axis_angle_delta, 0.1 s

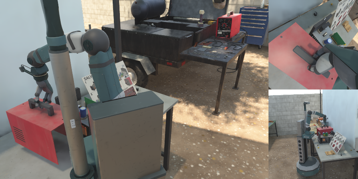R 349 298 287, -36 48 -80, 47 -64 -60, 8, tips 15 34 124, 21 60 126, 4 55 125. Base. Camera -646 190 816, 83 -33 -46, -38 -92 -2

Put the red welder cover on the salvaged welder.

position: 0.1 -0.1 0.6; gripper: 0.0; thumb: 0.2 1.4 -0.4; index: -0.1 -1.4 -0.5; middle: 0.1 -0.7 -0.3
